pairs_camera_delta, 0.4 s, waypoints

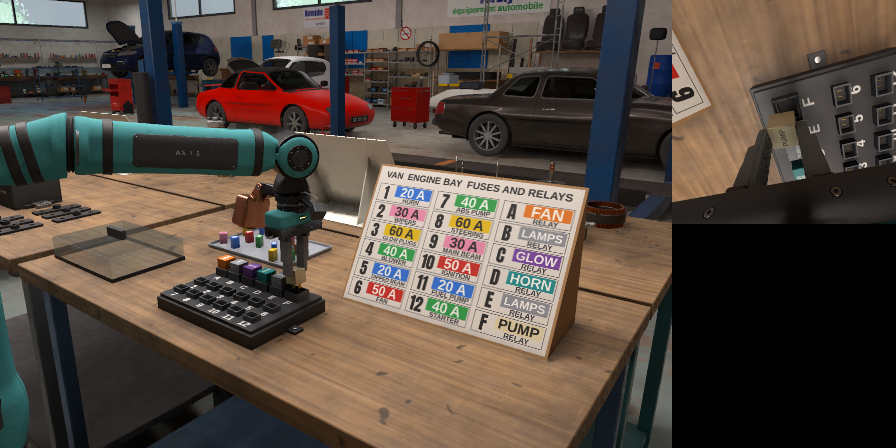R -81 86 1081, 0 96 27, -66 21 -72, 28. Base. Camera 483, -1 -96 -28

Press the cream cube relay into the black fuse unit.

position x=-30 y=-41 z=+119 rotation rx=+0.6 ry=+16.4 rz=+4.7 grip=-6 | base forward=+0 left=+0 turn_left=+0.0
